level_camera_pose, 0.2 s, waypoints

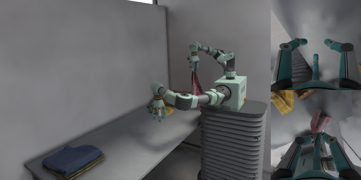R 557 317 1917, 0 100 -1, 99 0 -10, 0, tips 0 -5 147, 8 5 149, 0 5 145. L 129 562 1370, 0 100 0, -89 0 46, 55, tips 0 35 147, 31 -18 146, -31 -18 146. Base. Camera 1492, -2 24 97, 100 8 0
R639579729500600499599500490000t500500500i500500500m500500500 L532641593500600500411500546055t500500500i500500500m500500500 B500500500

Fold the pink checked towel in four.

R635570724500600499598500479056t500536471i458476454m533476462
